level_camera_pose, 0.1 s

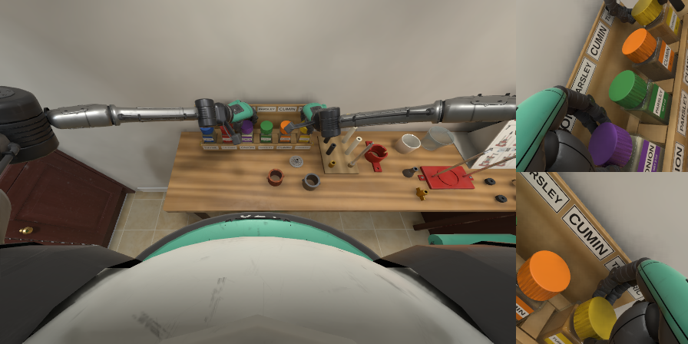R 188 513 453, 14 97 21, -12 -19 97, 40, tips 13 19 124, 24 73 125, 7 74 126, -10 43 56, -22 42 51. L -46 514 452, 2 96 27, -75 20 -63, 39, tips 13 -19 124, 25 -74 125, 6 -73 125, -10 -43 56, -22 -42 51. Base. Head 0 63. Camera 1433, 0 90 44, 100 0 0
R547628363514597521488481597040t500500500i500500500m500500500r500500500l500500500 L489628363502596527425520437039t500500500i500500500m500500500r500500500l500500500 B500500500 E500500

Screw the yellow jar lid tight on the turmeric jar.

R547629363519597516513481597025t504529493i498485497m499486496 L489629363509596526411520458024t504472492i498515497m500514495
